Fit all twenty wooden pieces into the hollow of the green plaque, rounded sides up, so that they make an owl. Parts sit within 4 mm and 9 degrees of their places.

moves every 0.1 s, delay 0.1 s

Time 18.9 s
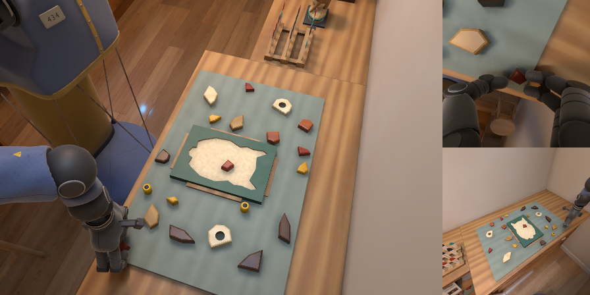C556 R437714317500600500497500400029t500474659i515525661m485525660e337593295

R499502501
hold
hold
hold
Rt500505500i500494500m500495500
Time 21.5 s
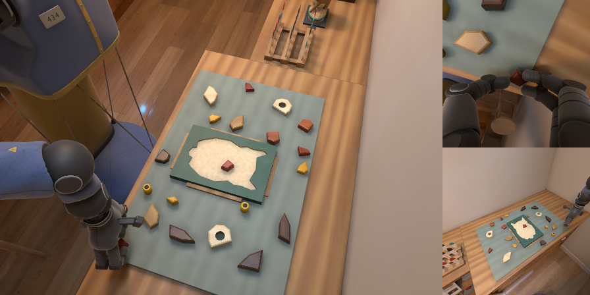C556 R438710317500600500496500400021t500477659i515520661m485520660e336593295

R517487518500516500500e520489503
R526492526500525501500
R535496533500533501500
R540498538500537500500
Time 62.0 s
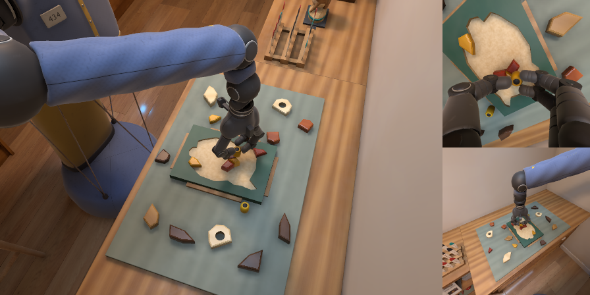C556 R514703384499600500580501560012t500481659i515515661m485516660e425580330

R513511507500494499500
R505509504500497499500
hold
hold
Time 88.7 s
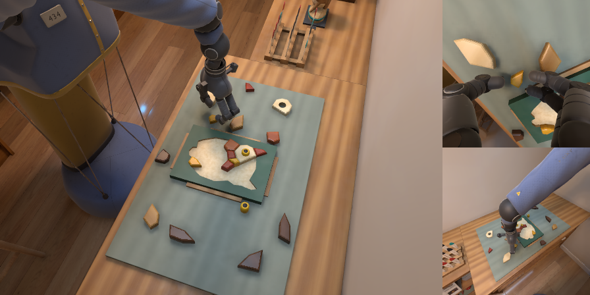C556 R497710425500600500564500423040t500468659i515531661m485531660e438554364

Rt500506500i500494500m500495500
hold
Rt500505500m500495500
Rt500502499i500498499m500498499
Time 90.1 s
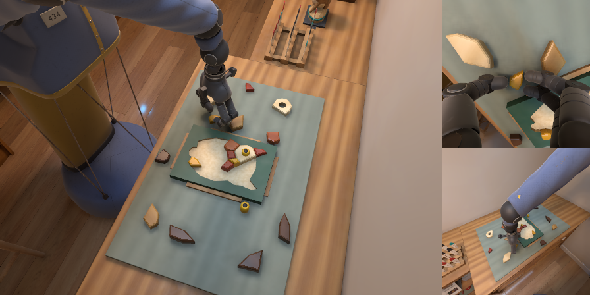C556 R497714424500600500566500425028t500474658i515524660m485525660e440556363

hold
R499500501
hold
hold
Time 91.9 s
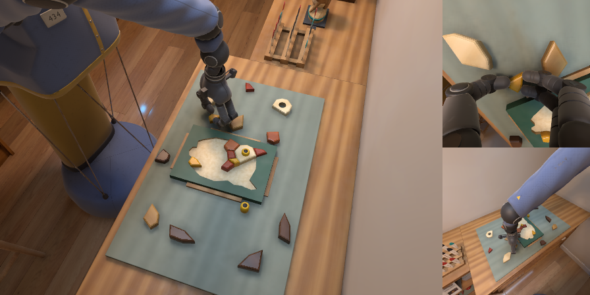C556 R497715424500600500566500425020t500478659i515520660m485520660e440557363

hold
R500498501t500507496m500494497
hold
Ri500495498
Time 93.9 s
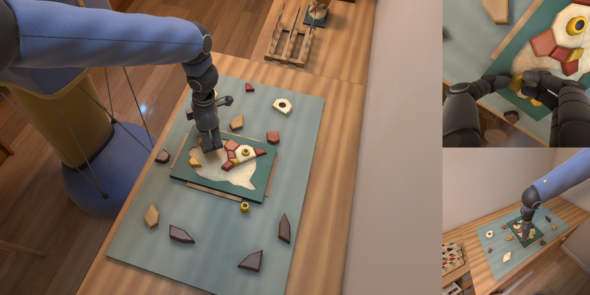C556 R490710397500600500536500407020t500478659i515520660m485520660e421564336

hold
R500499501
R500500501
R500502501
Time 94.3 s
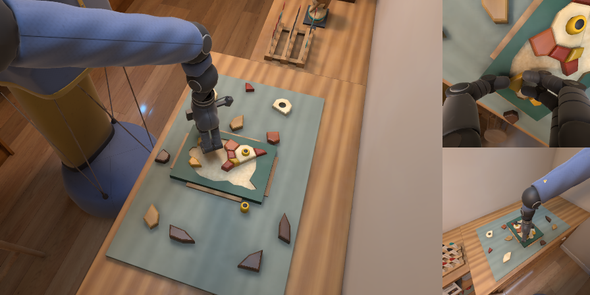C556 R490710397500600500536500407020t500478659i515520660m485520660e421564336

R500504501
R499504502
R499504503
R498503503
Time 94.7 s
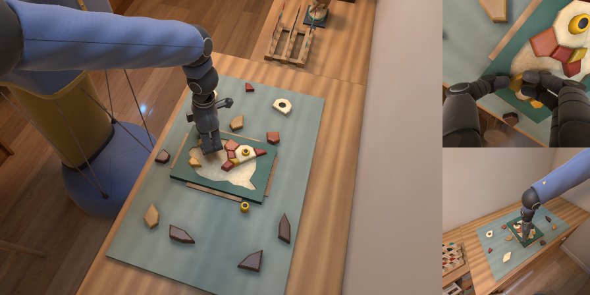C556 R490712397500600500536500407020t500478659i515520660m485520660e422565336

R499502502
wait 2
Rt500506497i500496498m500495498
Rt500502499i500498499m500498499
Rt500499500i500501500m500501500
Rt500498500i500502500m500502500
Rt500496500i500504500m500504500
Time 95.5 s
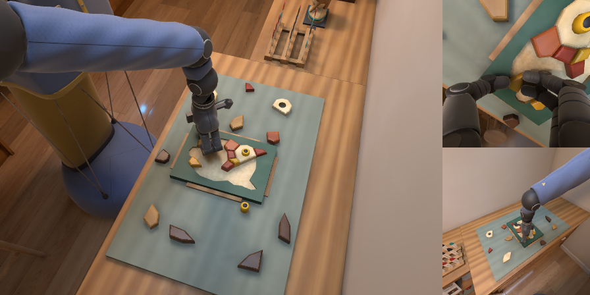C556 R489713397500600500536500407020t500477659i515520660m485520660e422566336

Rt500492500i500509500m500508500
Rt500488502i500513500m500512500
Rt500490501
Rt500494501m500507500
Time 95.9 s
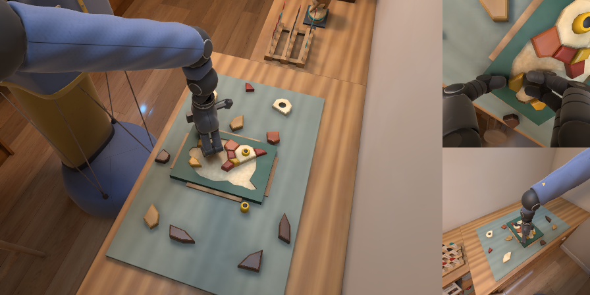C556 R489713397500600500536500407039t500468660i515530660m485529660e422566336

Ri500502500
Rt500500499
R499496501
R499493501
R497489501500501500500
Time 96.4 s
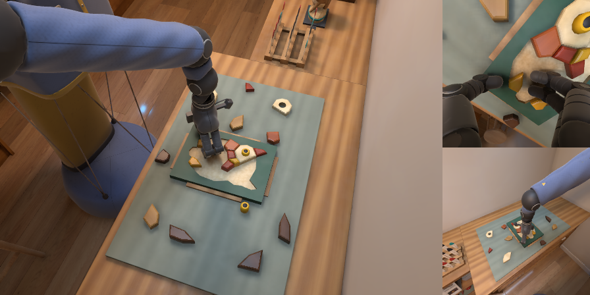C556 R489713397500600500536500407047t500464659i515534660m485534660e422566336

R495487500499503500500
R487487497499507500500
R479489494500511500500
R469493491500516500500e473514470
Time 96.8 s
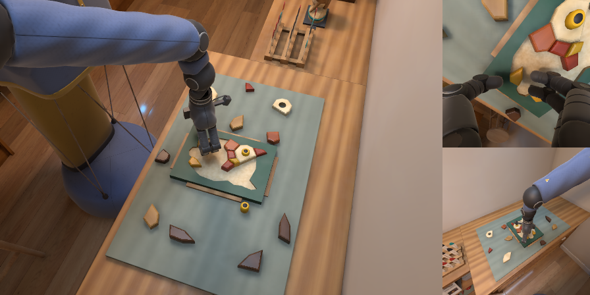C556 R487708397500600500532500405047t500465659i515534660m485534660e419563335

R461497489500521500500e469521465
R456501487500524500500
R455502488500524500500
R460503490500521501500
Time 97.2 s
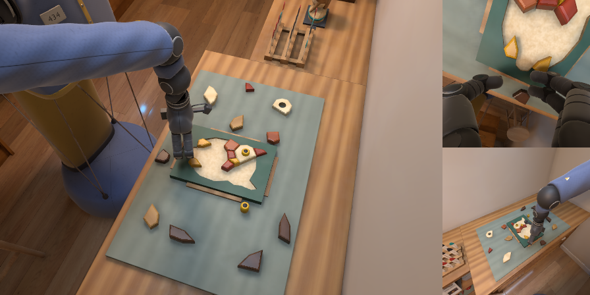C556 R472707391501600500504500400047t500465659i515534660m485534660e406568322

R467505492500518501500
R477505494500513501500
R485504497499508501500
R493502499
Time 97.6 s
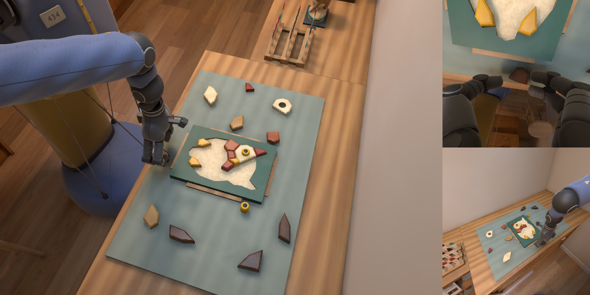C556 R458709387501600500478501403047t500465659i515534660m485534660e395572315

hold
R499499501500500500500
hold
hold
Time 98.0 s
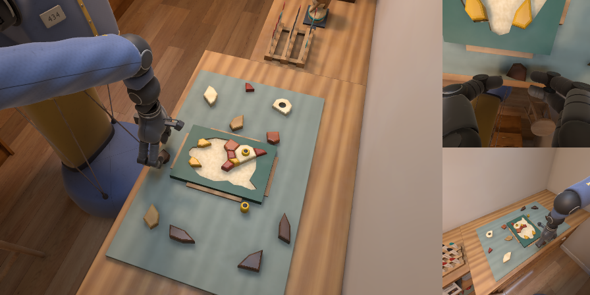C556 R456710387500600500474500403047t500465659i515534660m485534660e395572314

R500500502
R500502502
R500505501e501503499
R499507501
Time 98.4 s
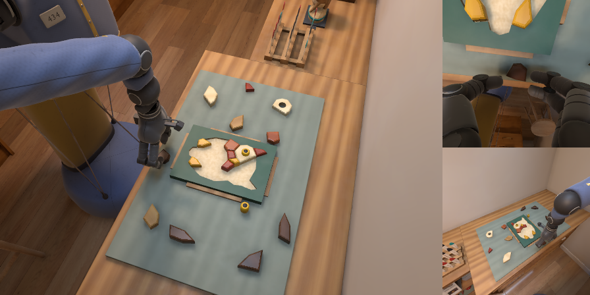C556 R456711387500600500474500403047t500465659i515534660m485534660e395573314

R499509501
R500509502e501518492
R500506502e500521491
R500503501500501500500e498519491
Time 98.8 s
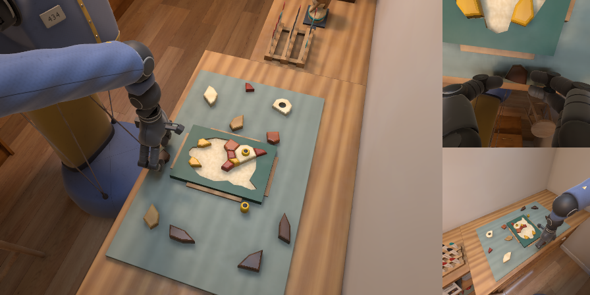C556 R456715387500600500475500403047t500465659i515534660m485534660e397576314

Re497512494
hold
hold
hold
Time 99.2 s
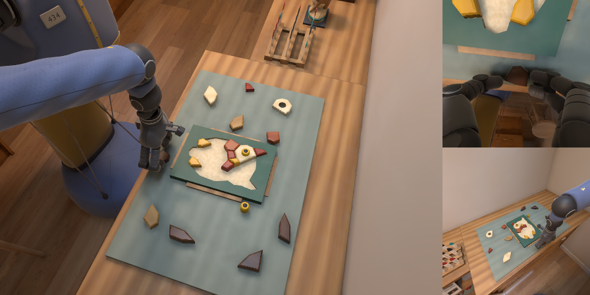C556 R456716387500600500474500404047t500465659i515534660m485534660e396580312

Rt500501500i500497500m500497500
Rt500504500i500495500m500495500
R500500501i500495500m500495500
Ri500495500m500495500
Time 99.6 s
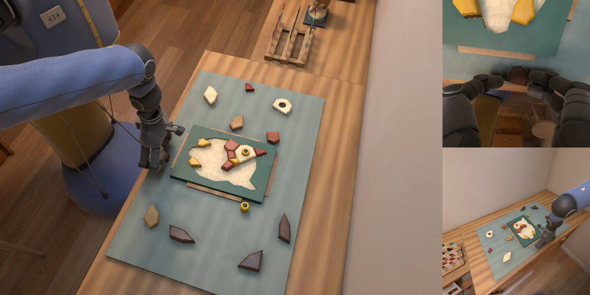C556 R456716387500600500474500404042t500466659i515531660m485531660e396580312

Rt500502499i500499499m500499499
Rt500505498i500497499m500497499
Rt500508497i500495498m500495498
Rt500509496i500493497m500493497
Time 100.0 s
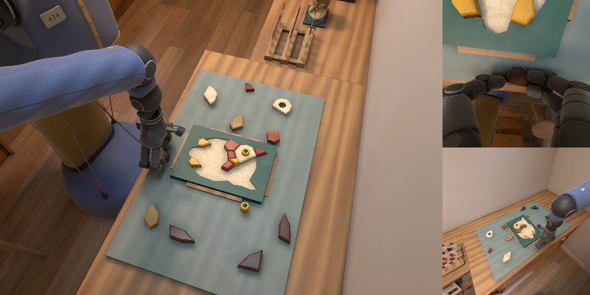C556 R456716387500600500474500404037t500469659i515528660m485529660e396580312

hold
Ri500493498
Rt500508497
R499497501i500494498m500493498
R499495501
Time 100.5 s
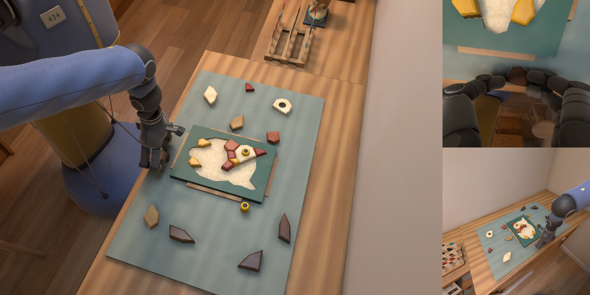C556 R456716387500600500474500404037t500469659i515528660m485529660e396580312

R499492502t500507497m500494498
R500491502
R500493501i500495498
hold
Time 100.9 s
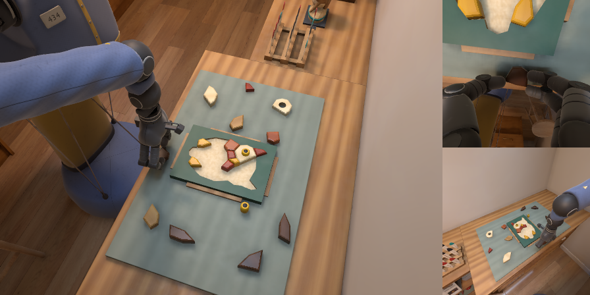C556 R456713387500600500474500404037t500469659i515528660m485529660e395579312

Rt500506497
Rm500495498
R500498502
R500495502
R500491502
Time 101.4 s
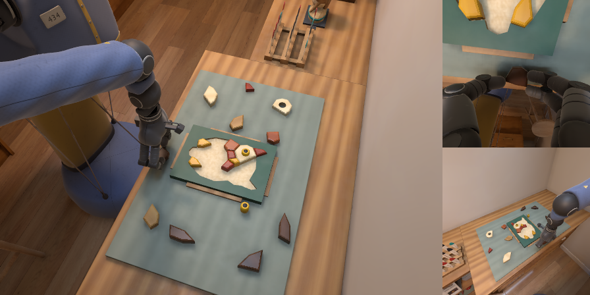C556 R456713387500600500474500404037t500469659i515528660m485529660e395579312

R500485501500502500500
R501481501500505500500
R503482501500512500500
R507486502500520500500e499493503
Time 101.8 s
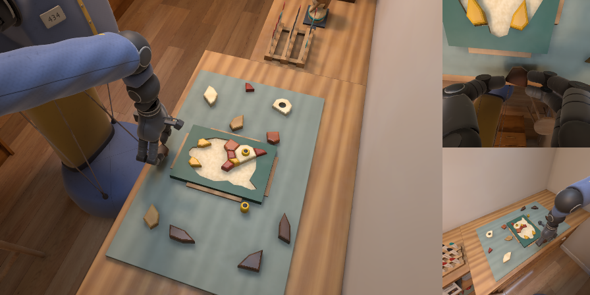C556 R456707387501600500469500405037t500469659i515528660m485529660e393576312

R511492502500530501500
R514496502500539501500
R514499501499545500500e508507500
R515499501499547500500e509505502
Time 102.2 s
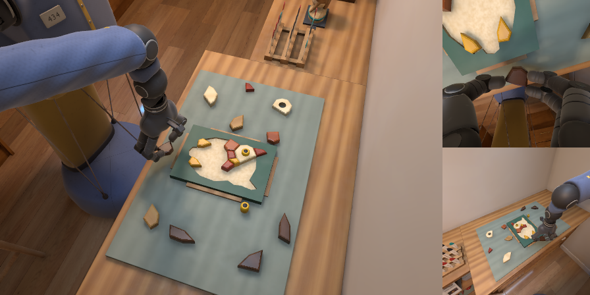C556 R461704387500600500429500430037t500469659i515528660m485529660e395575313

R516498502500548500500e509506502
R516499502500549500500e509508501
R516499502499549499500e509508501
R516499502499549500500e509508501
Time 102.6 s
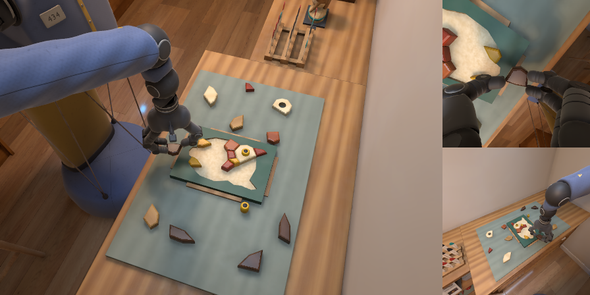C556 R468704387500600500400500493037t500469659i515528660m485529660e399576314

R516498502500549500500e509509501
R516499502500549500500e509509501
R516499501499549499500e509509501
R516499502499548499500e509510501
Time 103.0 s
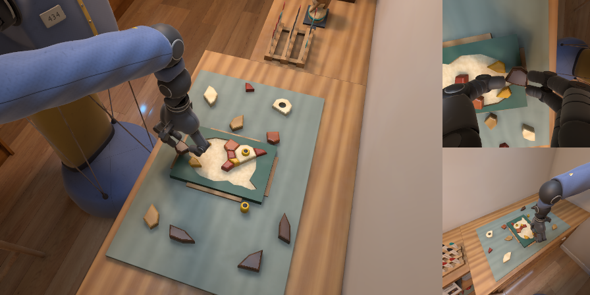C556 R475705387500600500420500559037t500469659i515528660m485529660e403579315

R516500502500548500500e509510501
R515502502500547500500e510512501
R514504501500541500500e509512501
R511506502500534500500
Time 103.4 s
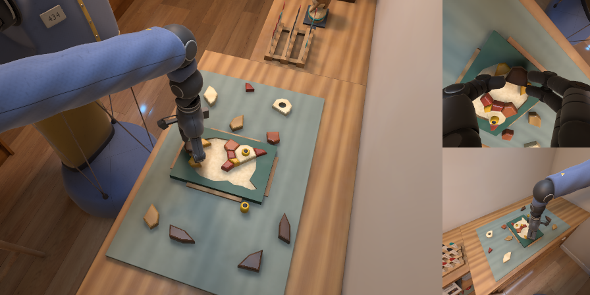C556 R482705388500600500475500597037t500469659i515528660m485529660e408583317

R507505502499524500500
R504503501499514499500
R502502501500507499500
hold
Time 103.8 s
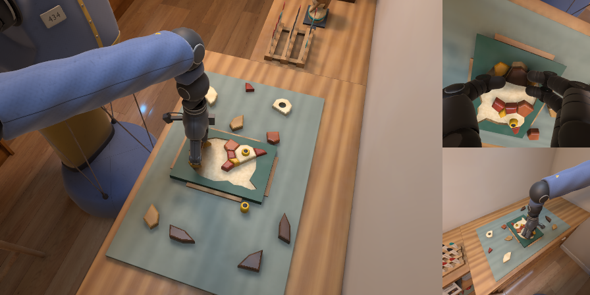C556 R485708387500600500506500600037t500469659i515528660m485529660e411586317

hold
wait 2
R499499501
R498500501500501500500
R498502501
